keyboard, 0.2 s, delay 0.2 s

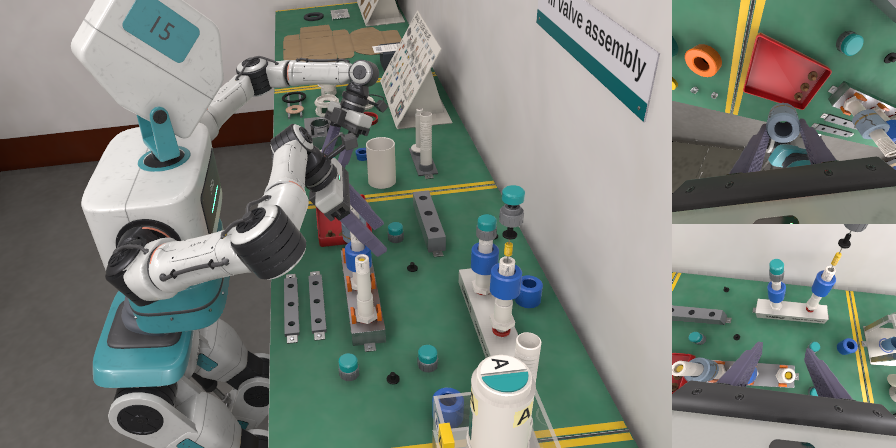R 19 748 1021, 55 83 1, 1 1 -100, 78. L -85 825 1426, -40 86 -30, 59 -1 -81, 54. Base. Camera 994, -5 57 82, 100 8 0

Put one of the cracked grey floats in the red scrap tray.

R> d18 f17 s42 e3 j3 L> a1 f32 w7 x4
